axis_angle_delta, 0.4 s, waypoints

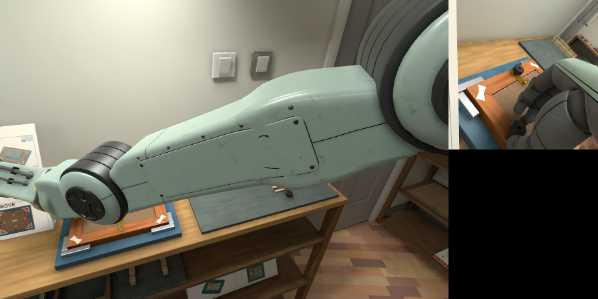R 632 322 74, 2 -13 -99, 18 -97 13, 30, tips 19 32 149, 31 81 150, 8 80 150, -13 49 78. Base. Camera 6 258 588, 71 -48 -52, -53 -85 5

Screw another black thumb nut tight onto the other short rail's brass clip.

position: -0.1 -0.1 0.7; rotation: 0.01 0.01 1.00 15.6; gripper: 3.0; thumb: 0.0 0.0 0.0; index: 0.0 -0.1 0.0; middle: 0.1 0.0 0.0; ring: 0.0 0.0 0.1
base: 0.0 0.0 0.0
